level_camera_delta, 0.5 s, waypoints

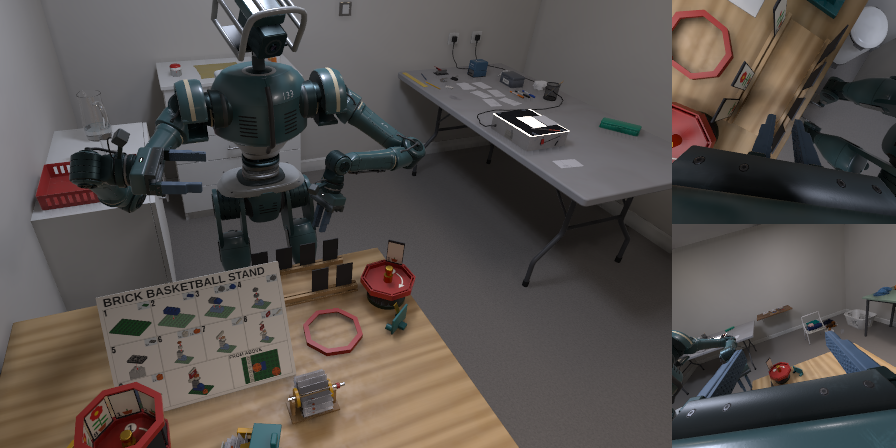R -266 475 856, 99 7 16, 15 5 -99, 110. L -23 844 1198, -25 95 -19, -61 0 79, 24. Base. Camera 1789, 2 57 82, 100 -3 0

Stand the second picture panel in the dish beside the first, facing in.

R500500501 L466548506500535500500 B500500500
